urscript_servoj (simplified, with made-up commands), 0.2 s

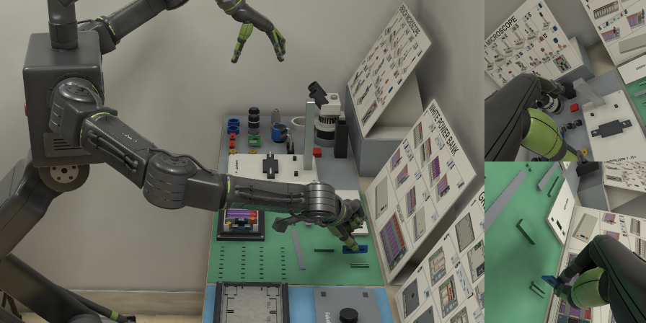R joints 75 59 -87 61 136 -46 -108, 617 -398 838, 51 -3 -86, 25 96 11, 0, tips 15 38 125, 17 50 125, 6 45 63, -10 41 57, -22 41 51. L joints 113 28 -80 101 79 -95 71, 490 67 1116, 0 0 -100, -100 0 0, 96, tips 15 12 123, 21 -106 124, 4 -106 125, -13 -107 122, -28 -104 102. Torso joints 352. Base. Camera 112 -1842 1743, 16 89 -43, 98 -17 1
right: servoj([1.3172, 1.0338, -1.5203, 1.0577, 2.3767, -0.8097, -1.8765])
right: rq_move(255)
right: set_thumb([0.015, 0.038, 0.125])
right: set_index([0.017, 0.050, 0.125])
right: set_middle([0.006, 0.045, 0.063])
right: set_ring([-0.010, 0.041, 0.057])
right: set_little([-0.022, 0.041, 0.051])
left: servoj([1.9760, 0.4955, -1.4040, 1.7554, 1.3709, -1.6590, 1.2344])
left: rq_move(0)
left: set_thumb([0.015, 0.012, 0.123])
left: set_index([0.021, -0.106, 0.124])
left: set_middle([0.004, -0.106, 0.125])
left: set_ring([-0.013, -0.107, 0.122])
left: set_little([-0.028, -0.104, 0.102])
set_torso([0.352])
set_base([0.000, 0.000, 0.0000])

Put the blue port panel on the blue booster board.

right: servoj([1.3445, 1.1731, -1.5559, 1.3627, 2.2757, -0.6844, -1.7141])
right: set_thumb([0.016, 0.049, 0.121])
right: set_index([0.018, 0.042, 0.122])
right: set_little([-0.021, 0.041, 0.051])
set_base([0.000, 0.000, 0.0004])
